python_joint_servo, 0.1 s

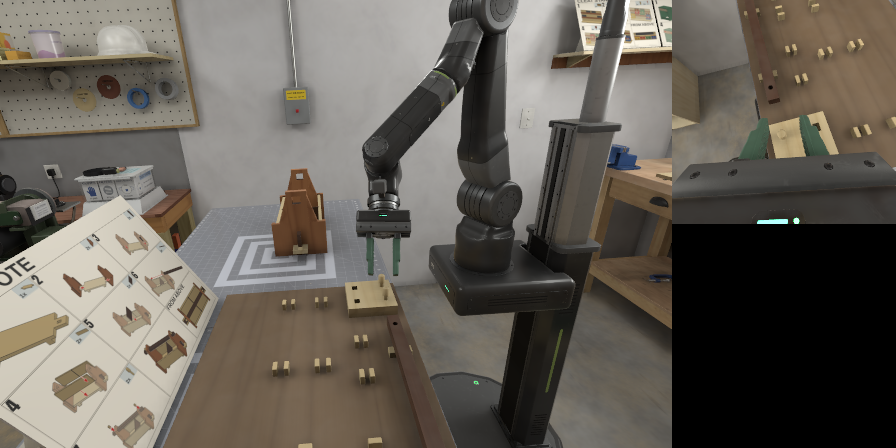R joints -23 18 111 57 41 -98, 375 231 102, 12 65 -75, 98 -18 0, 38. Torso joints 533. Base. Camera 479 835 453, -2 -93 -38, -100 4 -5
arm.servo_j([-0.407, 0.315, 1.938, 1.000, 0.713, -1.717])
arm.gripper.move(0.038)
torso.move(0.533)
base.move(0.000, 0.000, 0.000)

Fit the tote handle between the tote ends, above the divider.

arm.servo_j([-0.513, 0.409, 1.872, 1.022, 0.717, -1.771])
